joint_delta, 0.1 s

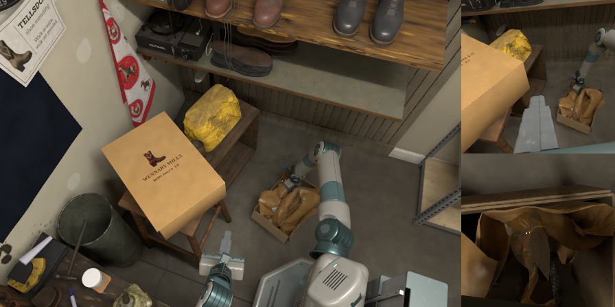R joints 43 74 -118 76 -88 16 -140, 251 -688 96, -1 -3 -100, -57 -82 3, 35. L joints 116 33 -72 126 103 -51 -151, 425 -83 897, 18 -79 -58, -98 -22 -1, 0. Torso joints 278. Camera 290 192 2000, 18 -46 -87, -94 -34 -2

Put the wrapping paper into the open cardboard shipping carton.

R516518503520484516508500
